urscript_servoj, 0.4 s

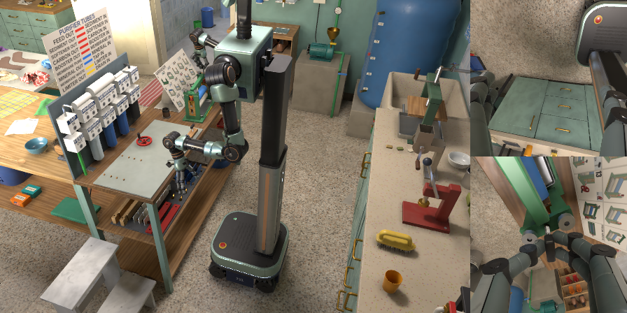R joints 28 38 76 21 -104 5, 519 -560 263, 0 -25 -97, 95 -29 8, 7, tips 0 -11 145, 12 12 146, -12 14 146. L joints -20 8 109 -1 -111 90, 224 312 77, -36 17 -92, -5 -99 -16, 126, tips 0 75 145, 12 -74 147, -12 -74 147. Torso joints 934. Base. Camera -439 1479 1293, 27 -74 -62, -94 -34 -1
servoj([0.4822, 0.6709, 1.3303, 0.3591, -1.8091, 0.0808]) # right
rq_move(241) # right
set_thumb([0.000, -0.011, 0.145]) # right
set_index([0.012, 0.012, 0.146]) # right
set_middle([-0.012, 0.014, 0.146]) # right
servoj([-0.3424, 0.1471, 1.9060, -0.0221, -1.9385, 1.5672]) # left
rq_move(0) # left
set_thumb([0.000, 0.075, 0.145]) # left
set_index([0.012, -0.074, 0.147]) # left
set_middle([-0.012, -0.074, 0.147]) # left
set_torso([0.934])
set_base([0.000, 0.000, 0.0000])

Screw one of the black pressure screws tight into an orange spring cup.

servoj([0.4710, 0.6535, 1.3104, 0.3341, -1.7791, 0.0820]) # right
rq_move(255) # right
set_thumb([0.000, 0.004, 0.138]) # right
set_index([0.012, 0.000, 0.141]) # right
set_middle([-0.012, 0.003, 0.142]) # right
